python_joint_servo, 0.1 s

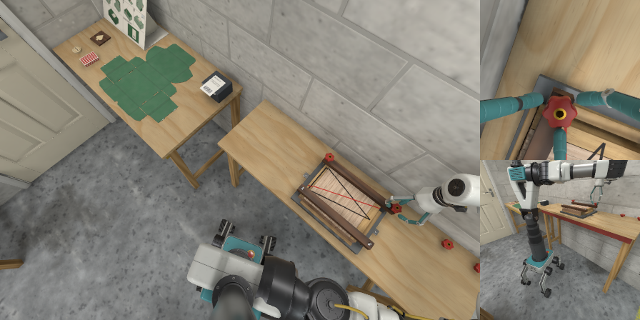R joints 81 88 -69 97 -90 96 39, 437 -504 923, 0 1 -100, -86 51 0, 44, tips 0 -28 200, 25 14 199, -25 14 200. Torso joints 288. Base. Head 20 69. Camera 105 7 1787, 34 13 -93, 34 -94 -1
arm.servo_j([1.417, 1.540, -1.212, 1.693, -1.566, 1.684, 0.684])
arm.gripper.move(0.044)
arm.move_thumb(0.000, -0.028, 0.200)
arm.move_index(0.025, 0.014, 0.199)
arm.move_middle(-0.025, 0.014, 0.200)
torso.move(0.288)
base.move(0.000, 0.000, 0.000)
head.move(0.342, 1.197)

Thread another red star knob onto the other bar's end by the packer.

arm.servo_j([1.417, 1.540, -1.212, 1.695, -1.567, 1.683, 0.688])
arm.gripper.move(0.037)
arm.move_thumb(0.000, -0.023, 0.200)
arm.move_index(0.021, 0.012, 0.199)
arm.move_middle(-0.020, 0.011, 0.200)
